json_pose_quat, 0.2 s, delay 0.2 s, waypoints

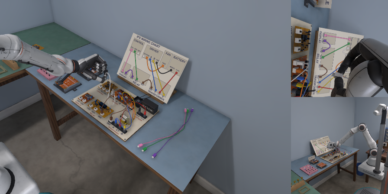R 754 119 1003, 53 -66 -52, 81 58 8, 0, tips 25 51 153, 26 79 156, 9 64 89, -14 61 79, -31 60 72. Base. Camera 114 -591 1719, 62 42 -66, 63 -77 11
{"arm": {"position": [0.754, 0.119, 1.003], "rotation": [0.451, 0.415, 0.767, -0.189], "gripper": 0.000, "thumb": [0.025, 0.051, 0.153], "index": [0.026, 0.079, 0.156], "middle": [0.009, 0.064, 0.089], "ring": [-0.014, 0.061, 0.079], "little": [-0.031, 0.060, 0.072]}, "base": [0.000, 0.000, 0.000]}

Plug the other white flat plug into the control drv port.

{"arm": {"position": [0.765, 0.126, 0.993], "rotation": [0.444, 0.467, 0.732, -0.221], "thumb": [0.026, 0.062, 0.148], "index": [0.028, 0.069, 0.150], "ring": [-0.015, 0.061, 0.079], "little": [-0.030, 0.059, 0.072]}, "base": [-0.001, 0.001, 0.000]}
